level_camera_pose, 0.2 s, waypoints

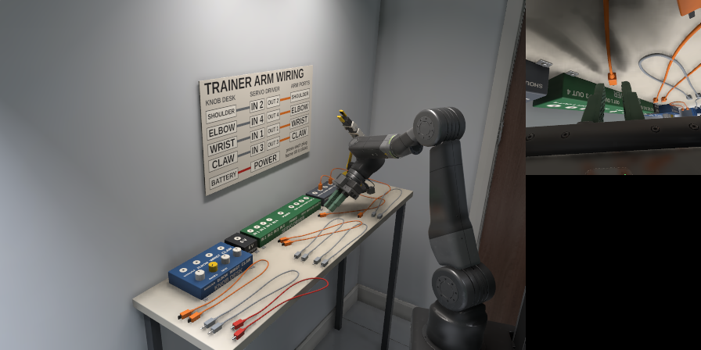R 236 608 1352, -66 71 -25, 35 0 -94, 21. Base. Camera 1463, 0 34 94, 100 1 0
R559652588434571475535500406021 B500500500

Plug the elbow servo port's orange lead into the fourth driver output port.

R556655587434571475536500407021
